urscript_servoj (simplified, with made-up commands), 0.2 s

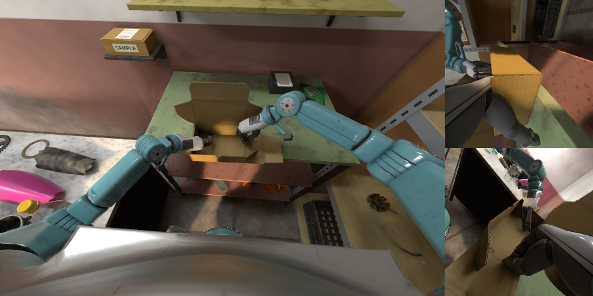R joints 64 31 -69 87 83 -59 -47, 503 -66 852, 11 1 -99, 0 100 1, 0, tips 15 39 123, 21 50 124, 3 52 125. L joints 16 31 -29 111 39 -43 -71, 507 138 825, 75 5 -66, -6 100 1, 89, tips 15 5 124, 21 -101 125, 4 -98 125. Torso joints 298. Base. Head 4 57. Camera 141 4 1340, 54 4 -84, 7 -100 0
right: servoj([1.1256, 0.5337, -1.2050, 1.5156, 1.4567, -1.0329, -0.8195])
right: rq_move(255)
right: set_thumb([0.015, 0.039, 0.123])
right: set_index([0.021, 0.050, 0.124])
right: set_middle([0.003, 0.052, 0.125])
left: servoj([0.2798, 0.5433, -0.5109, 1.9341, 0.6826, -0.7560, -1.2388])
left: rq_move(19)
left: set_thumb([0.015, 0.005, 0.124])
left: set_index([0.021, -0.101, 0.125])
left: set_middle([0.004, -0.098, 0.125])
set_torso([0.298])
set_base([0.000, 0.000, 0.0000])
set_head([0.0699, 0.9985])

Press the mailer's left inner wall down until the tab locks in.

right: servoj([1.1264, 0.5307, -1.2048, 1.5062, 1.4614, -1.0375, -0.8204])
right: set_thumb([0.019, 0.072, 0.105])
right: set_index([0.019, 0.029, 0.112])
right: set_middle([0.005, 0.040, 0.119])
left: servoj([0.2715, 0.5585, -0.5146, 1.9295, 0.7027, -0.7203, -1.2657])
left: rq_move(21)
left: set_thumb([0.016, 0.005, 0.124])
left: set_index([0.021, -0.098, 0.125])
